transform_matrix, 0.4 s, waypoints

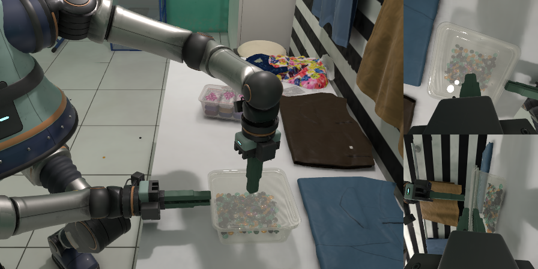R 422 269 70, 67 75 1, 0 1 -100, 7. L 490 341 102, 0 0 -100, -33 -94 0, 0. Camera 840 -161 656, -58 58 -57, 71 71 0
right matrix: 0.746 0.002 0.666 0.422 -0.666 0.006 0.746 0.269 -0.002 -1.000 0.006 0.070; gripper: 0.007
left matrix: 0.943 -0.332 -0.001 0.490 -0.332 -0.943 0.000 0.341 -0.001 0.000 -1.000 0.102; gripper: 0.000

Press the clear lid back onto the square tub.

right matrix: 0.746 0.003 0.666 0.422 -0.666 0.005 0.746 0.269 -0.001 -1.000 0.006 0.068; gripper: 0.004
left matrix: 0.943 -0.332 0.002 0.490 -0.332 -0.943 0.000 0.341 0.002 -0.001 -1.000 0.093
